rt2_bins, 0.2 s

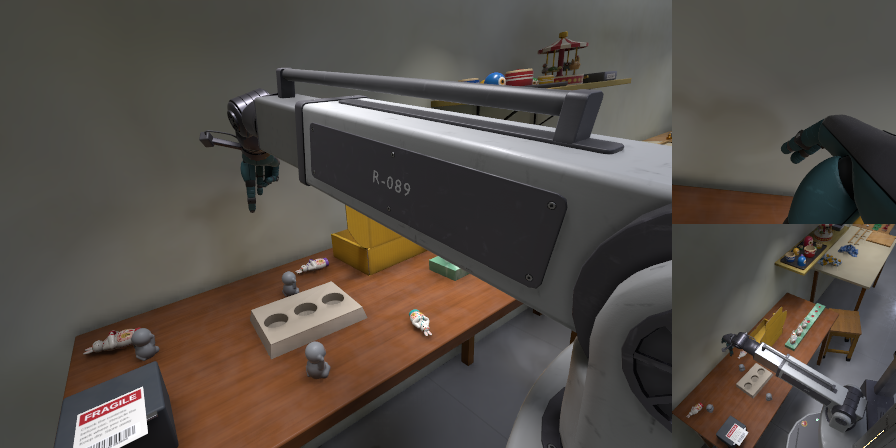R 738 -245 240, 20 2 -98, 69 -72 13, 86, tips 15 -3 122, 24 98 121, 7 98 123, -9 32 78, -18 32 70. Base. Camera 118 225 415, 60 -73 -33, -79 -61 -10

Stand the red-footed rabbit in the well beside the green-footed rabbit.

0 145 165 110 117 143 135 19 128 128 128 128 128 128 128 128 128 128 128 128 128 128 128 128 128 128
